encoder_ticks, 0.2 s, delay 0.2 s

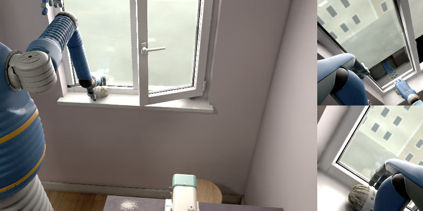R joints 102 -6 -1 86 5 45 1, 869 -221 1039, 41 0 -91, 91 0 41, 104, tips 26 10 198, 37 140 200, 7 140 200, -22 141 194. L joints 142 4 72 80 108 76 -109, 645 -112 1656, 0 0 -100, -100 0 0, 154, tips 26 17 196, 37 -167 199, 7 -168 200, -22 -169 194. Torso joints 571. Camera -833 -796 1975, 85 6 -52, 8 -100 1
3212,1979,2032,3022,2106,2557,2061,104,26,10,198,37,140,200,7,140,200,-22,141,194,3664,2095,2864,2957,3275,2915,811,154,26,17,196,37,-167,199,7,-168,200,-22,-169,194,571

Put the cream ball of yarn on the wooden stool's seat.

3200,1979,2030,3009,2108,2563,2060,102,26,12,198,37,137,200,7,138,200,-22,139,194,3664,2094,2864,2956,3275,2916,810,154,26,17,196,37,-167,199,7,-168,200,-22,-169,194,571
